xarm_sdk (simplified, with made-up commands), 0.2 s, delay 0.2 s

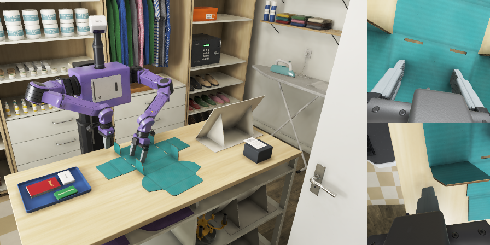R 383 -150 44, 0 0 -100, 100 5 0, 0. L 543 -56 18, 2 -30 -95, -100 -6 0, 84. Base. Camera 1767 -796 923, -68 59 -44, 64 77 4
right.set_servo_cartesian([382.8, -150.4, 44.5, -180.0, 0.1, 93.1])
right.set_gripper_position(0)
left.set_servo_cartesian([543.4, -56.4, 18.3, -180.0, -17.5, -86.6])
left.set_gripper_position(756)
base.move(0.0, 0.0, 0.0)

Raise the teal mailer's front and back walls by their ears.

right.set_servo_cartesian([374.6, -116.4, 43.6, -180.0, 0.2, 91.0])
right.set_gripper_position(3)
left.set_servo_cartesian([543.4, -56.4, 7.8, -180.3, -17.4, -86.4])
left.set_gripper_position(759)
